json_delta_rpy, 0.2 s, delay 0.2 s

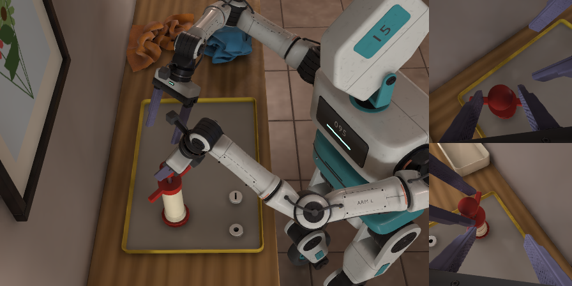R 529 -288 291, 47 17 -87, 35 -94 1, 89. L 564 -193 258, 26 -47 -84, -87 -50 1, 64. Base. Camera 825 652 1410, -28 -57 -77, -88 48 -4

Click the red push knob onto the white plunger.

{"left": {"position": {"x": -11.3, "y": 19.7, "z": 27.2}}}
